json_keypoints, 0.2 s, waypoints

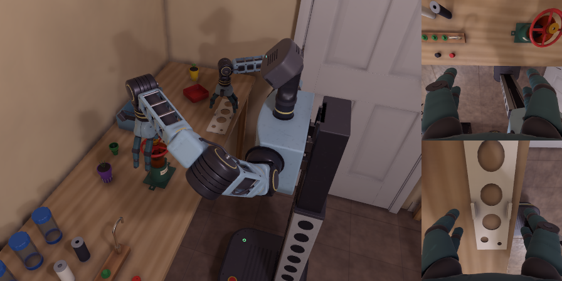R 370 -417 905, 0 0 -100, -100 -2 0, 107, tips 19 -62 131, 19 62 131, -19 62 131, -19 -62 131. L 402 252 1195, 0 0 -100, 0 -100 0, 112, tips 19 66 131, 19 -66 131, -19 -66 131, -19 66 131. Base. Camera 5 881 1890, 23 -70 -67, -95 -32 1
{"right": {"points": [369.5, -416.8, 1025.2, 433.2, -416.2, 905.2, 305.9, -418.4, 905.2], "thumb": [18.6, -61.9, 131.0], "index": [18.6, 61.6, 131.4], "middle": [-18.6, 61.8, 131.1], "ring": [-18.6, -61.8, 131.1]}, "left": {"points": [402.5, 251.9, 1315.2, 402.4, 186.0, 1195.2, 402.3, 317.7, 1195.2], "thumb": [18.6, 66.1, 131.0], "index": [18.6, -66.1, 131.0], "middle": [-18.6, -66.1, 131.0], "ring": [-18.6, 66.1, 131.0]}, "base": [0.0, 0.0, 0.000]}

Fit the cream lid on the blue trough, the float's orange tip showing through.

{"right": {"points": [369.8, -421.8, 1025.3, 433.1, -420.6, 905.0, 305.4, -422.5, 905.6], "thumb": [18.6, -61.1, 131.2], "index": [18.6, 62.0, 131.2], "middle": [-18.6, 62.1, 131.0], "ring": [-18.6, -62.1, 131.0]}, "left": {"points": [402.4, 252.3, 1315.1, 402.3, 186.4, 1195.2, 402.2, 318.1, 1195.1]}, "base": [0.1, -0.2, 0.000]}
